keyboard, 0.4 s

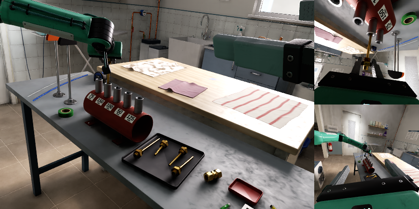R 114 9 237, -47 7 88, 82 -33 47, 110. L -164 220 885, -4 57 82, -100 2 -6, 30. Camera 1291, 4 40 92, 99 -11 0

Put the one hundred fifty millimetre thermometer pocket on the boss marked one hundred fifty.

L> f29 s1 x30
